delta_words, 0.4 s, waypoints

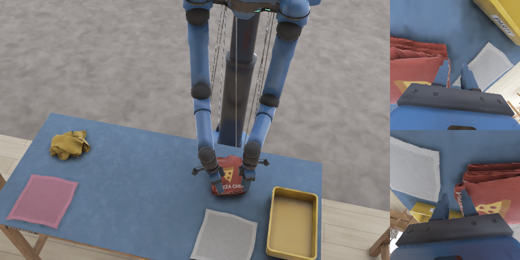R 143 1583 963, 32 92 -21, -10 25 96, 32. L 266 1583 973, -6 96 -26, 10 -26 -96, 31. Base. Camera 1691, 1 77 64, 100 -1 0

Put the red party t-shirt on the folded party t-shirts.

R left 4 up 53 near 13 tipnear 7 cw 2 tipleft 3 L right 7 up 53 near 15 tipnear 6 tipleft 1 B500500500
